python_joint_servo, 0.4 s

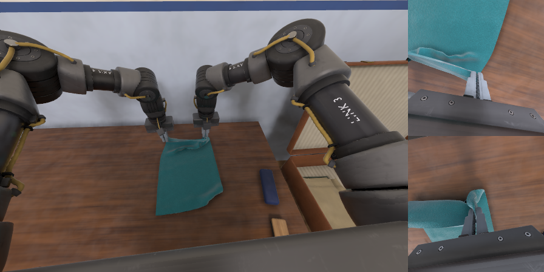R joints 108 0 -127 81 -55 23 -10, 573 -58 213, 0 2 -100, 4 -100 -2, 4. L joints 107 13 -123 90 -60 17 -11, 563 136 212, 0 -1 -100, -3 100 -1, 4. Torso joints 677. Base. Head -6 49. Camera 128 -8 710, 66 -7 -75, -10 -100 0
right.servo_j([1.879, 0.008, -2.213, 1.413, -0.960, 0.400, -0.173])
right.gripper.move(0.004)
left.servo_j([1.864, 0.219, -2.149, 1.566, -1.045, 0.292, -0.200])
left.gripper.move(0.004)
torso.move(0.677)
base.move(0.000, 0.000, 0.000)
head.move(-0.100, 0.851)

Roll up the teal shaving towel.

right.servo_j([1.853, -0.024, -2.225, 1.290, -0.993, 0.447, -0.258])
right.gripper.move(0.001)
left.servo_j([1.864, 0.180, -2.198, 1.460, -1.025, 0.347, -0.250])
left.gripper.move(0.001)
